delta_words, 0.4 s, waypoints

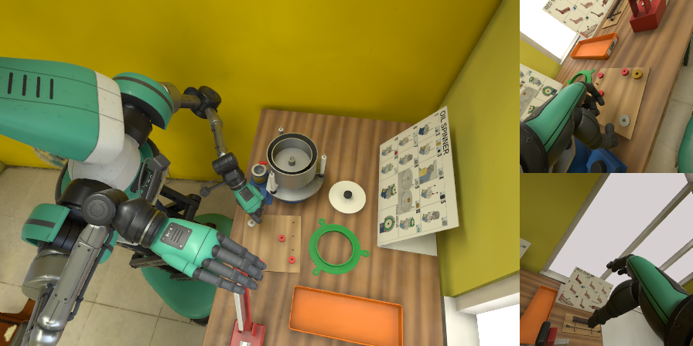R -92 558 148, 46 87 -19, 80 -50 -33, 96, tips 15 -12 123, 21 106 124, 4 106 125, -13 107 122, -28 104 102. L -118 1041 437, 0 100 0, -66 0 75, 24, tips 17 -20 107, 17 -74 108, 6 -44 74, -10 -40 66, -22 -40 60. Base. Camera 1129, -7 86 50, 100 8 0

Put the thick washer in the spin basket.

R right 0 L left 3 down 85 near 2 cw 7 open 1t500500500i500501500m500501501r500500499l500500500 B500500500
